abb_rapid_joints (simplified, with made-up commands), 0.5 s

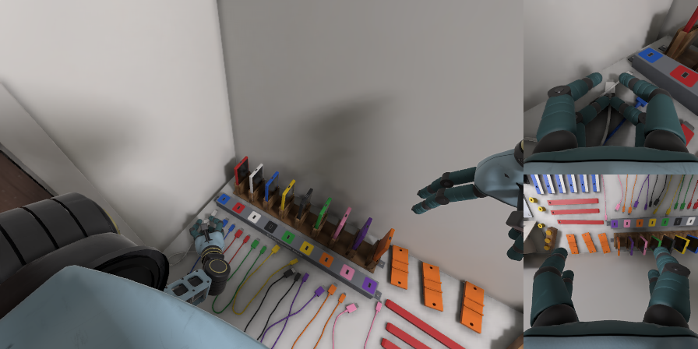R joints 94 36 -80 102 -84 101 157, 453 -110 427, 0 0 -100, 0 100 0, 112, tips 19 -66 131, 19 66 131, -19 66 131, -19 -66 131. L joints -27 12 -9 85 105 55 25, 329 414 30, 55 73 -41, 80 -60 -1, 21, tips 19 18 131, 19 -19 131, -19 -9 129, -19 6 127. Torso joints 877. Base. Camera 115 44 772, 52 36 -78, 57 -82 0
T_ROB_R: MoveAbsJ [94.1,35.7,-80.4,101.7,-84.3,101.1,156.9], v10, fine, tool0;
T_ROB_R: g_MoveTo 111.7;
T_ROB_R: Set_thumb [18.6,-65.9,131.2];
T_ROB_R: Set_index [18.6,65.7,131.2];
T_ROB_R: Set_middle [-18.6,65.7,131.2];
T_ROB_R: Set_ring [-18.6,-65.7,131.2];
T_ROB_L: MoveAbsJ [-27.2,11.9,-9.1,84.9,105.3,54.6,24.9], v10, fine, tool0;
T_ROB_L: g_MoveTo 21.2;
T_ROB_L: Set_thumb [18.6,18.4,131.2];
T_ROB_L: Set_index [18.6,-19.0,131.1];
T_ROB_L: Set_middle [-18.6,-9.1,128.9];
T_ROB_L: Set_ring [-18.6,6.4,127.3];
Set_torso [877.4];
Set_base [0.0,0.0,0.0];

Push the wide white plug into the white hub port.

T_ROB_R: MoveAbsJ [94.1,35.6,-80.4,101.6,-84.3,101.1,156.9], v10, fine, tool0;
T_ROB_L: MoveAbsJ [-37.8,22.1,-8.5,97.4,116.7,40.3,14.7], v100, fine, tool0;
T_ROB_L: g_MoveTo 21.5;
T_ROB_L: Set_index [18.6,-19.2,131.1];
T_ROB_L: Set_middle [-18.6,-6.3,127.9];
T_ROB_L: Set_ring [-18.6,4.3,126.3];
